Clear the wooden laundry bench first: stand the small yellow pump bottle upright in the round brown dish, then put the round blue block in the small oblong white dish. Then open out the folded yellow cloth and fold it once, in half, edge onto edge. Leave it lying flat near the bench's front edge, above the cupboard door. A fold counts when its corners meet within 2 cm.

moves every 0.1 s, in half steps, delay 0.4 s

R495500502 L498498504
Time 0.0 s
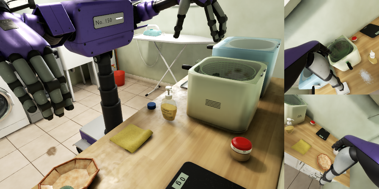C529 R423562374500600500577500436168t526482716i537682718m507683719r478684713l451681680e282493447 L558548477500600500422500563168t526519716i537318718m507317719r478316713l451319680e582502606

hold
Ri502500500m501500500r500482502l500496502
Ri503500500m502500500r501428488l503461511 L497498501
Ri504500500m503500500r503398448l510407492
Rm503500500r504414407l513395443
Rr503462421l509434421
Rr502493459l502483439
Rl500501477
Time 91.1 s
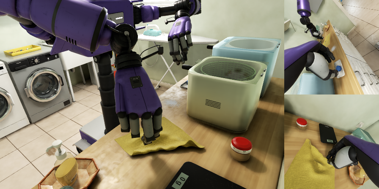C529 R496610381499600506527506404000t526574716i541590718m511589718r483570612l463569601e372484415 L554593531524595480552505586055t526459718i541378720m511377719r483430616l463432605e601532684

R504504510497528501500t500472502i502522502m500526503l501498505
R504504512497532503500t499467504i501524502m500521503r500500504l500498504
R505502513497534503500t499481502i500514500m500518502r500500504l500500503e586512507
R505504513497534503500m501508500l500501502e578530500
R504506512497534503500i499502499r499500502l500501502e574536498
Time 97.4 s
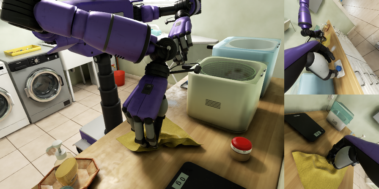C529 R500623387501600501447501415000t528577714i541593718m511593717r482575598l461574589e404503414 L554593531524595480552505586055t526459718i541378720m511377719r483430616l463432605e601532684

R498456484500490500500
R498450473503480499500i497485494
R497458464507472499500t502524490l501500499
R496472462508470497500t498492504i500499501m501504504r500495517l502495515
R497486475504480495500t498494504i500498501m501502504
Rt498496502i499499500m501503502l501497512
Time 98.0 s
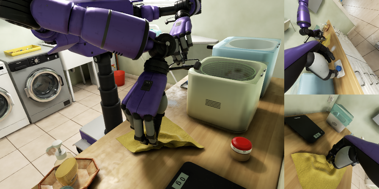C529 R500618385501600501450501413000t528579714i541594718m510588715r482575598l461574589e401500414 L554593531524595480552505586055t526459718i541378720m511377719r483430616l463432605e601532684

Rt500515494i497490496m500493496r500501500l501500499
R498498504500500500500t502526490i496486495m499488494r500500495l501501495
Rt501518494i498490497m499491496r500500495l502501495
R497500503500502500500t501513495i499494497m500495497l501500498
R497498507498506499500t500494499i501513502m500511500r500500502l501500502
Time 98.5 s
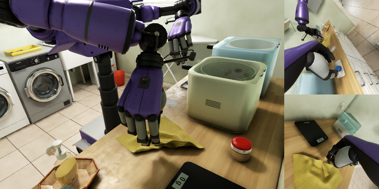C529 R500611378501600507468507405000t527573717i542593720m511591719r482570615l463568604e391497412 L554593531524595480552505586055t526459718i541378720m511377719r483430616l463432605e601532684

R497498514497510501500t499478501i501522501m500528501r500500504
R495500517497512501500t499468502i501523501m500525502l500499503
R493502521497514501500t499471502i500519500m500522502r500500504l500500503
R493502523497516501500i500512499l500499503
R495500524499518502500m500505500l500500502
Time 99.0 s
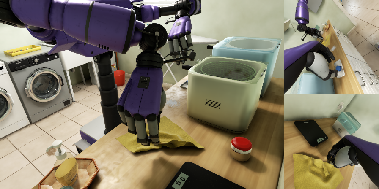C529 R500612379501600507467507406000t527576716i542594719m511591718r483570610l463569599e391497413 L554593531524595480552505586055t526459718i541378720m511377719r483430616l463432605e601531684

R494502526499518502500t500499500i499501499
R495502524498516504500
R495502524498516504500
R496506520499514502500
R496518516499510502500
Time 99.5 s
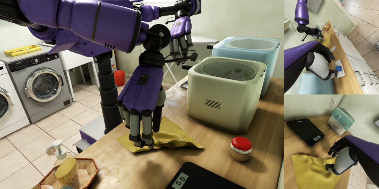C529 R499612384502600504453504412055t526541718i542622719m511622720r483570616l463568604e396496414 L554593531524595480552505586055t526459718i541378720m511377719r483430616l463432605e601531684

R494524510501506503500
R496522505
R499518502e527534498
R499516502e527534498
R497518501e528528501
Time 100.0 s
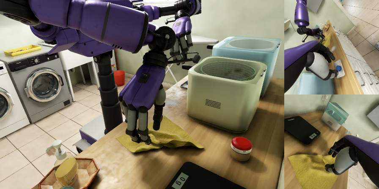C529 R498615390502600501441502420054t526541718i541622719m511622720r483570616l463568604e402497416 L554593531524595480552505586055t526459718i541378720m511377719r483430616l463432605e601531684

R497516501
R497510501
hold
hold
hold
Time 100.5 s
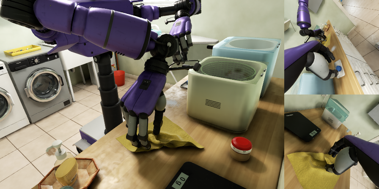C529 R498621390501600502440502420054t526541718i541622719m511622720r483570616l463568604e404501415 L554593531524595480552505586055t526459718i541378720m511377719r483430616l463432605e601532684

hold
R497500503
R497504503
R499506502
R499506502
R499508502i501501501
hold
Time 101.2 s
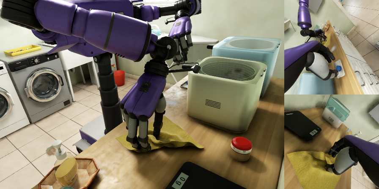C529 R497622390501600502440502420054t526541718i541622719m511622720r483570616l463568604e404501415 L554593531524595480552505586055t526459718i541378720m511377719r483430616l463432605e601532684

Rm501501500
hold
hold
R497506501t500505500i500496500m500496500
R497506501503500497500
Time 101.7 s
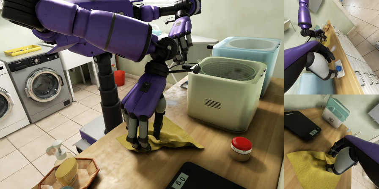C529 R498623390500600501440501420054t526541718i541621719m511622719r483570616l463568604e405501415 L554593531524595480552505586055t526459718i541378720m511377719r483430616l463432605e601532684

Rt500505500i500495500m500496500
Rt500504500i500495500m500496500
Rt500504500m500496500
Rt500504500i500495500m500496500
R498504504t500504500i500495500m500496500
Rt500504500m500496500
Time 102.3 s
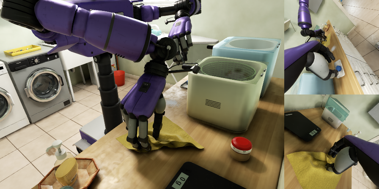C529 R497623390501600500439501420046t526546718i541618719m511618719r483570616l463568604e404501415 L554593531524595480552505586055t526459718i541378720m511377719r483430616l463432605e601532684

R498506504t500504500i500495500m500496500
Rt500504500i500495500m500496500
Rt500504500i500495500m500496500
Rt500504500i500495500m500496500
Rt499504500i500495500m500496500
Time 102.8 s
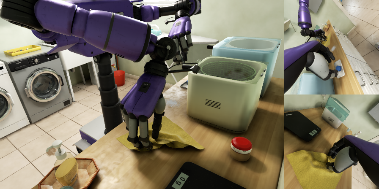C529 R497623390501600501440501420033t527552718i542611719m511612719r483570616l463568604e404501415 L554593531524595480552505586055t526459718i541378720m511377719r483430616l463432605e601532684

Rt499504500i500495500m500496500
Rt500504500i500495500m500496500
Rt500505500i500495500m500496500
Rt500505500i500495500m500496500
Rt500505500i500495500m500496501
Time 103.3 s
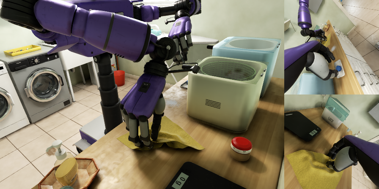C529 R497623390502600501439502420021t527558718i542604719m511606719r483570616l463568604e404501415 L554593531524595480552505586055t526459718i541378720m511377719r483430616l463432605e601532684

Rt500505500i499500500m500496501
Rt500506500i500501500m500495500
Rt500507500m500494500
Rt500507499m500494500
Rm500494500
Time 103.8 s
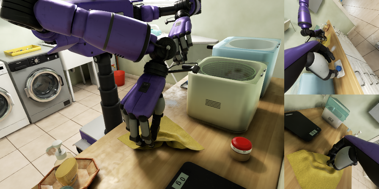C529 R497623390502600501439502420008t526564718i542597720m511600719r483570616l463568604e404501415 L554593531524595480552505586055t526459718i541378720m511377719r483430616l463432605e601532684

Rt500504499i500499500m499499500
Rt502516495i498493498m499494497r500501497l501500498
Rt503530489i497487495m498488493r500500495l501501495
Rt505539484i496482493m498482491r500500495
Ri497485494r500500495l501501496
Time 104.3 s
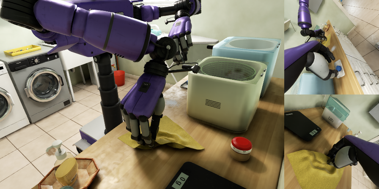C529 R497623390502600502440502420000t526569719i542598720m512593720r483570616l463568604e404501415 L554593531524595480552505586055t526459718i541378720m511377719r483430616l463432605e601532684

Rr500501495l501501496
Rr500501495l501501496
Rr500501495l500501496
Rr499501495l500501496
R497496501r499501495l500501496
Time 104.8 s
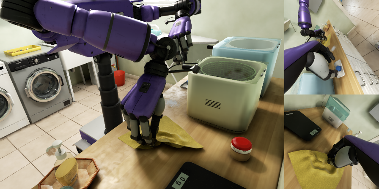C529 R498623390502600502440502420000t526573718i541594718m509592719r483570609l463570599e404502415 L554593531524595480552505586055t526459718i541378720m511377719r483430616l463432605e601532684

R497492501r499501495l500501496
R498486499r500502496l500501497
R499476497500498500500l500501498
R499468491502496501500r500503498
R499464482503494499500r499503499
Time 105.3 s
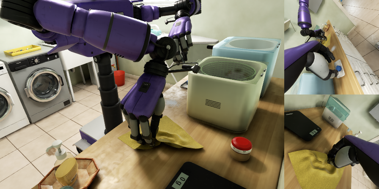C529 R498622390502600502440502420000t526573717i541594718m509591719r483572602l462572592e404501415 L554593531524595480552505586055t526459718i541378720m511377719r483430616l463432605e601532684

R499464471503490497500
R500466463505484498500
R500470459506480496500
R501480461504478495500
R500486463504476495500
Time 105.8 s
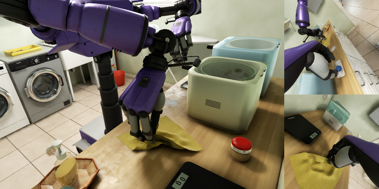C529 R498615387502600503443504418000t526573717i541594718m509591719r482575598l461573589e401498415 L554593531524595480552505586055t526459718i541378720m511377719r483430616l463432605e601532684

R502490464504476495500m500484491e487522490
R501492466503476493500e489524489
R500498468502476494500e491526490
R500500470502476494500
R501504472504478495500
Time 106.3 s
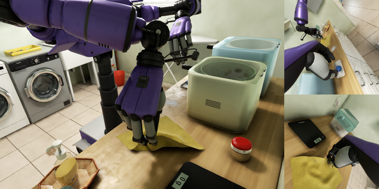C529 R499610376502599511462511408000t526573717i541594718m509591719r482575598l461573589e392497413 L554593531524595480552505586055t526459718i541378720m511377719r483430616l463432605e601532684

R501506472503478497500e512512498
R502508475502476496500e516500502
R502508475502476494500e513508499
R500512474502478494500e513522495
R501518472502480496500
